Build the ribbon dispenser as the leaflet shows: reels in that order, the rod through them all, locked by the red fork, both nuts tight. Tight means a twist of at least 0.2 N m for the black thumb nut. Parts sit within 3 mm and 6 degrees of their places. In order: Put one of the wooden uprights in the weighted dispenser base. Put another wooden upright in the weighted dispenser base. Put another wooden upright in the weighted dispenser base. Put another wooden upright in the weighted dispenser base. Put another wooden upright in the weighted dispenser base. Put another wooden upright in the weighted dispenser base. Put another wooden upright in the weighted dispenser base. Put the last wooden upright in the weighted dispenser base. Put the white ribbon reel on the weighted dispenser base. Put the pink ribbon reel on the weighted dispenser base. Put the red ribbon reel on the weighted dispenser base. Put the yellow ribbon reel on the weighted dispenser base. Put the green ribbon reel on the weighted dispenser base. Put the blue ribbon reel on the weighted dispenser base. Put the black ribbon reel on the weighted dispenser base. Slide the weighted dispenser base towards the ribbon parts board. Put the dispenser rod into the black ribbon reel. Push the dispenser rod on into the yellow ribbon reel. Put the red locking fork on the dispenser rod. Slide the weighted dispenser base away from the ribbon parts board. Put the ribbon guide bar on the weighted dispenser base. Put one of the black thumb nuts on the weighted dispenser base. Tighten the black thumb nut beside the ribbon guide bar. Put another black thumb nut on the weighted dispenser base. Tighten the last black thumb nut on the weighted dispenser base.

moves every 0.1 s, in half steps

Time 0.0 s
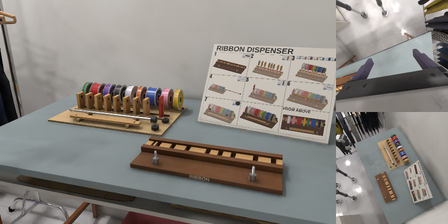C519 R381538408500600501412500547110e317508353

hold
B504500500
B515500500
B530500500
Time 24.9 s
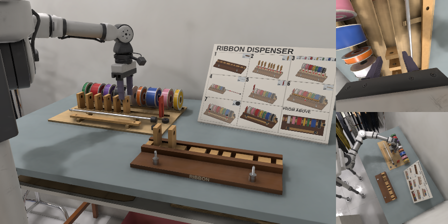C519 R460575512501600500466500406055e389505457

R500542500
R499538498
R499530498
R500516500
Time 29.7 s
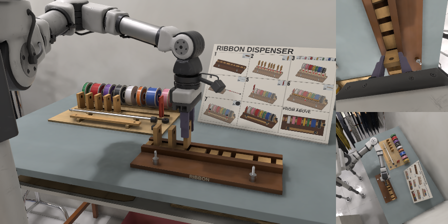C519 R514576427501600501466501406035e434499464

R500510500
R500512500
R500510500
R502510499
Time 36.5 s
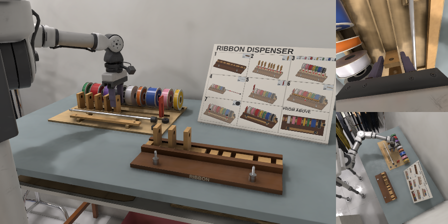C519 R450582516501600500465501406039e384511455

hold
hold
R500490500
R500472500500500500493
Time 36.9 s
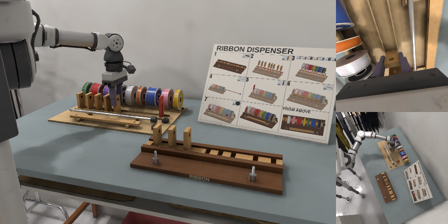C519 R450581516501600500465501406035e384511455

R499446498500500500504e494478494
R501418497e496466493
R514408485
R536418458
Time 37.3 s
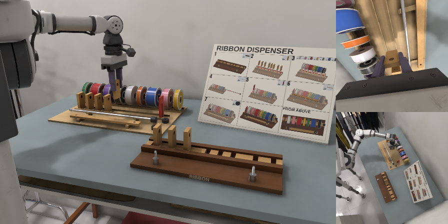C519 R452564513502600501465501406035e384504454

R553446436500498500500
R564474423
R571492416
R574500413
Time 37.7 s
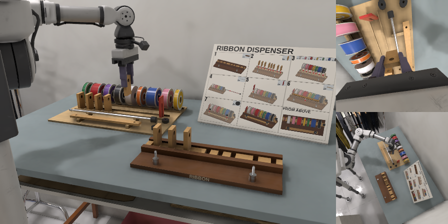C519 R466559496501600501466501406035e386498454

R572500414
R570500415
R572500414
R572500414
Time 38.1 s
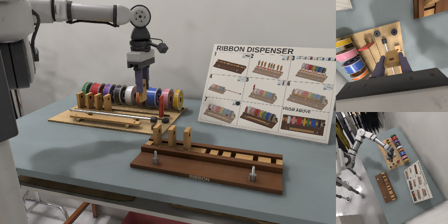C519 R481559477501600500466501406035e393495457

R572498414
R572498414
R572500414
R572500414
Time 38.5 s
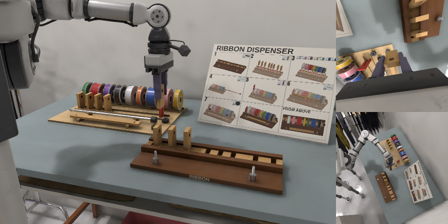C519 R497559459501600500466500406035e405493460

R570500415502500499500
R570500415
R572500414
R572500414
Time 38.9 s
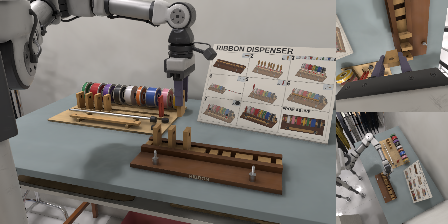C519 R512559440501600501466501406035e423490462

R570504415
R568514418
R556534433
R537560453
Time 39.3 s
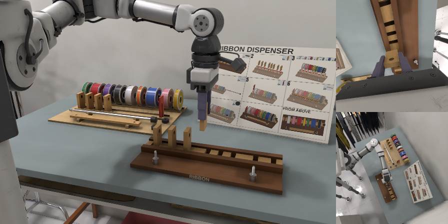C519 R525564424501600501466501406035e443491461

R518566475
R507554491
R502534499
R500518500
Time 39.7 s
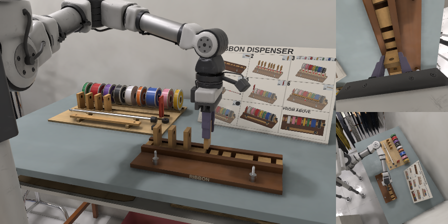C519 R527574422501600500466501406035e448496461

R500510500
hold
R498502501
hold
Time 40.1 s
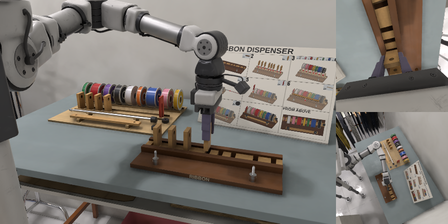C519 R527575422501600500466501406035e448497461

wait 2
R500502500
R503506501
R503510501501502502500
R502512499
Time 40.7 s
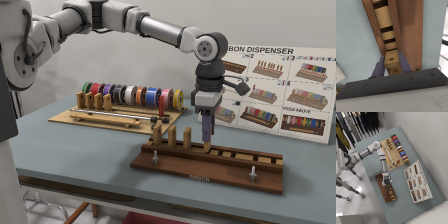C519 R527576423501600500466501406035e449497461

R500510500
R500510500
R500510500
R500510500
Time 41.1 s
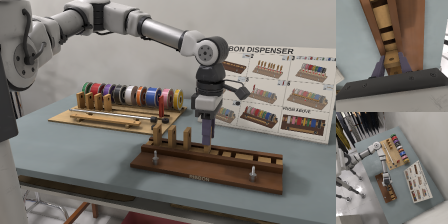C519 R527579422501600501465501406035e450499461

R500512500
R500512500
R500508500
R500504500
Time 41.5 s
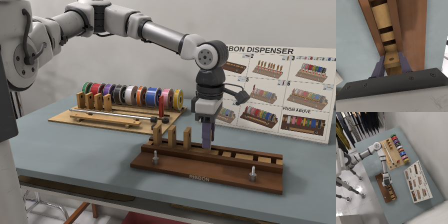C519 R527581422501600501465501406035e450500461

hold
hold
R500500500
hold
hold
hold
R500500500500500500520
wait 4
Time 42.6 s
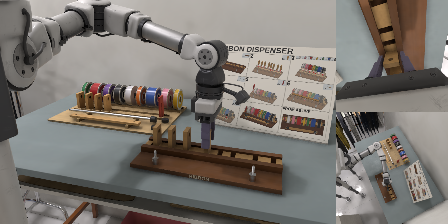C519 R527581422501600501465501406045e450500461

hold
hold
hold
R500494500
R500478500
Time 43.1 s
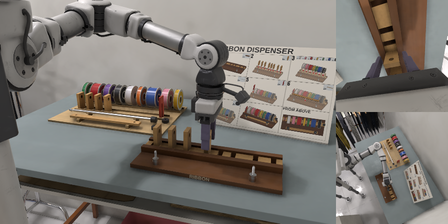C519 R527581422501600501465501406055e450499461

R496456505
R488432514
R473428530
R452454553
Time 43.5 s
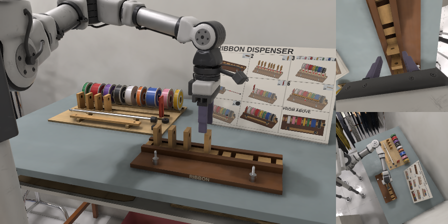C519 R524568426501600501465501406055e444493461

R434482573
R428494582
R426498583
R426500583498500501500
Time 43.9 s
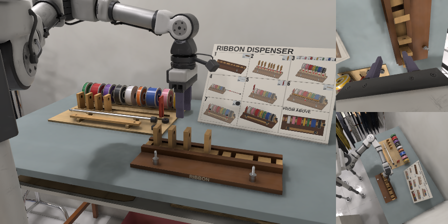C519 R510566442501600501465501406055e424492463

R426500583
R428500582
R427500580
R425500581
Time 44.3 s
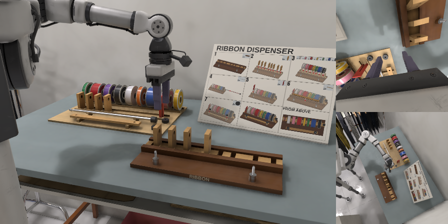C519 R494566460501600500465500406055e405493460

R426500583500498500500
R428500582
R428500582
R427500580
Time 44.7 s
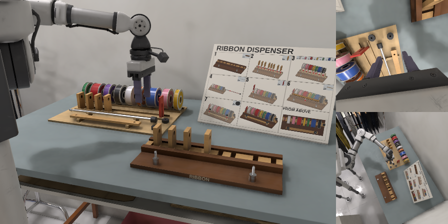C519 R480565475501600500466500406055e391495456

R427502580
R427502580
R428500582
R428500582
